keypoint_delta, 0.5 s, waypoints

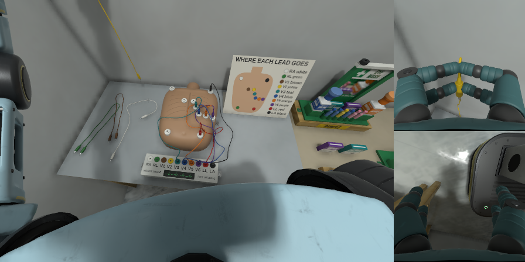R 303 930 -119, 1 100 -5, -98 0 -22, 112, tips 19 -66 131, 19 66 131, -19 66 131, -19 -66 131. L -327 -31 586, -23 17 96, 97 0 24, 0, tips 19 4 107, 19 -6 107, -19 -11 108, -19 10 107. Base. Head -9 62. Camera 1440, 0 88 47, 100 0 0

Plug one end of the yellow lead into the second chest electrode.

R500500500500500500500500500t500500500i500500500m500500500r500500500 L500500500504500500495500498t500492494i500513489m500514489r500487490 B500500500 E500500
